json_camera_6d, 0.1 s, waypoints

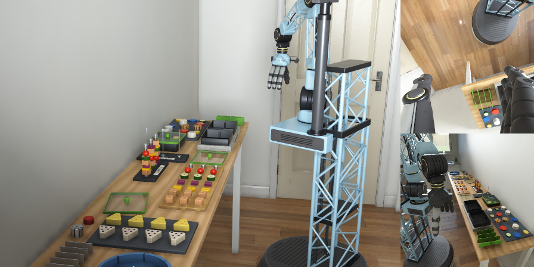R 467 -291 3026, 0 96 28, -54 23 -81, 152, tips 0 -92 176, 30 90 178, 0 90 178, -30 90 178. Base. Camera 1688, 0 -96 -27
{"arm": {"position": [0.467, -0.291, 3.026], "rotation": [0.844, 0.150, -0.515, -0.537, 0.232, -0.811], "gripper": 0.152, "thumb": [0.000, -0.092, 0.176], "index": [0.030, 0.090, 0.178], "middle": [0.000, 0.090, 0.178], "ring": [-0.030, 0.090, 0.178]}, "base": [0.000, 0.000, 0.000]}

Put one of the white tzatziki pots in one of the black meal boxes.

{"arm": {"position": [0.390, -0.280, 2.985], "rotation": [0.837, 0.159, -0.524, -0.548, 0.224, -0.806], "gripper": 0.152, "thumb": [0.000, -0.092, 0.176], "index": [0.030, 0.090, 0.178], "middle": [0.000, 0.090, 0.178], "ring": [-0.030, 0.090, 0.178]}, "base": [0.000, 0.000, 0.001]}
